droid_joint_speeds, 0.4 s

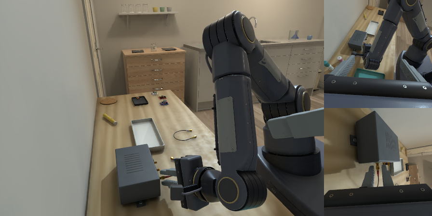R joints -24 57 10 104 96 -92 76, 476 -153 46, 38 -81 -45, -2 -50 87, 17. L joints -1 0 1 98 36 82 93, 376 112 332, 2 -83 -56, -99 -8 8, 110. Torso joints 447. Camera 606 258 431, -27 -88 -39, -95 30 -3

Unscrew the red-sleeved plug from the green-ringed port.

[0.23, -0.37, 0.19, 0.22, 0.02, 0.48, 0.12, 0.84, 0.00, 0.00, 0.00, 0.00, 0.00, 0.00, 0.00, 0.00, 0.000]
